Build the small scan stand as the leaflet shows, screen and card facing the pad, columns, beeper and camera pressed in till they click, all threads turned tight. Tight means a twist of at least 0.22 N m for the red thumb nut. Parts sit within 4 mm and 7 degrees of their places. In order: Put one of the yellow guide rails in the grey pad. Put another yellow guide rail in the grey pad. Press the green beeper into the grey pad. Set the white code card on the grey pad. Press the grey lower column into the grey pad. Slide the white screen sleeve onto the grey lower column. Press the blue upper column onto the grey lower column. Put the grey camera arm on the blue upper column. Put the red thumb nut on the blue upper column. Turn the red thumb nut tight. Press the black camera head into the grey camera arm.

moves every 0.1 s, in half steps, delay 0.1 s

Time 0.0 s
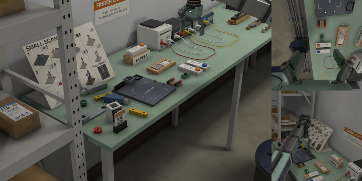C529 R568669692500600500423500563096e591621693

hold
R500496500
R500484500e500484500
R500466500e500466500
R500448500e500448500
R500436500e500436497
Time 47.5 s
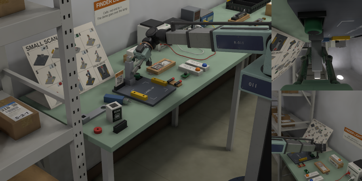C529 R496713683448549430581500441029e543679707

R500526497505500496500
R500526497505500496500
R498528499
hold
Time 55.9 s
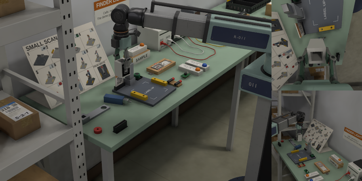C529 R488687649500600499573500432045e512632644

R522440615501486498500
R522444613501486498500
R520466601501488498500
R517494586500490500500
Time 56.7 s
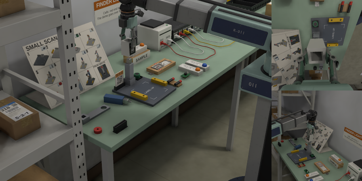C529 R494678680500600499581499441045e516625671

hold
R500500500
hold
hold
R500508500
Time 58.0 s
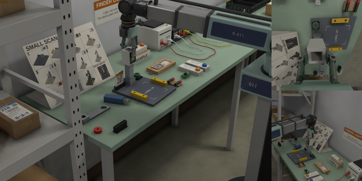C529 R494689680500600500581500441045e517634670

R500540500
R500552500
R500560500
R500564500
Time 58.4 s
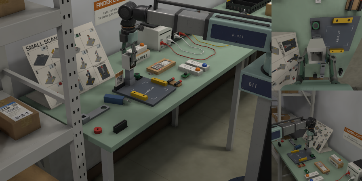C529 R494696680500600500581500441045e517639670

R500564500
R500556500
R500546500
R500528500
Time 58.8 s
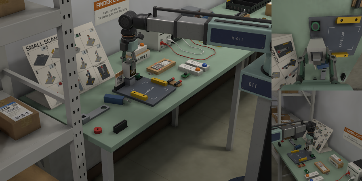C529 R494706680500600500581500441045e517648670

hold
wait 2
R500502500500500500511
hold
hold
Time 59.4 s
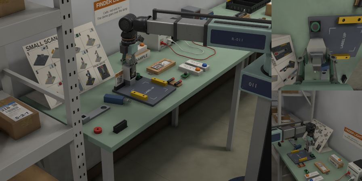C529 R494709680500600500581500441045e517651670

hold
hold
hold
R500488500
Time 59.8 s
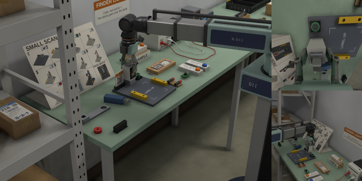C529 R494709680500600500581500441056e517651670

R500468500
R501442498
R499418494
R498408486500496500500
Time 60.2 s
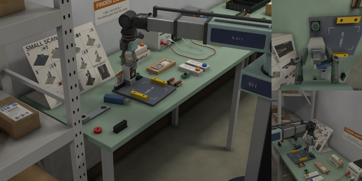C529 R494705680500600500581500441056e517648670

R497414475502488504500
R498436466505470509500
R496462462512448514500
R496490459518432519500
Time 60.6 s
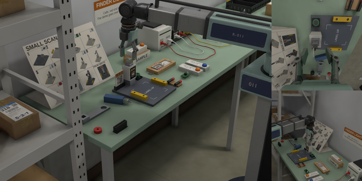C529 R493690676497600502586504449056e518636667

R494512452521424521500
R494526445524420521500
R494534440528420519500
R493538437531420519500
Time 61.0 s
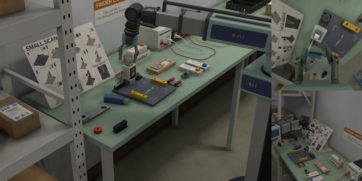C529 R492692668483598509598518491056e525637656

R493542437532422517500
R493542437533422516497
R492540435535422517500
R493540437535422517494
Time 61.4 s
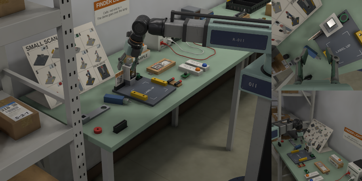C529 R491699658468593516589524539054e533645644

R493540437538424516500
R494540440541426516500
R494538442543426516500
R493534450545430514496
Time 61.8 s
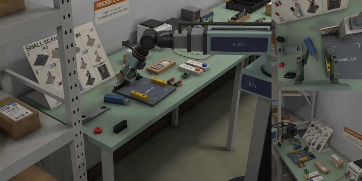C529 R490705649453587518565520573050e541654634

R494532455543438513500
R496534462535452510500
R497540468
R499536479
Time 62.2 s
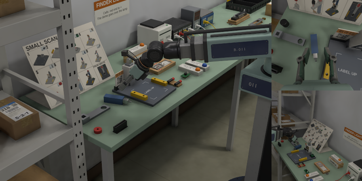C529 R489711640439577518531501595046e548662627

R500526487502496501500
hold
hold
R500500500
